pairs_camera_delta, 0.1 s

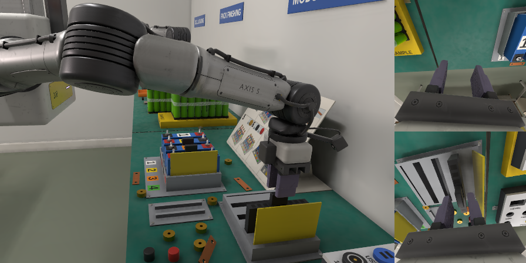R 168 109 567, -2 95 32, 20 32 -93, 28. L -73 -186 1103, -2 95 32, -6 32 -95, 46. Base. Camera 1164, 2 -95 -32

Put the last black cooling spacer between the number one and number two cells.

R: position x=+0 y=+14 z=+5 rotation rx=+0.1 ry=+0.0 rz=-0.1 | L: position x=+0 y=+0 z=+0 | base forward=+0 left=+0 turn_left=+0.0
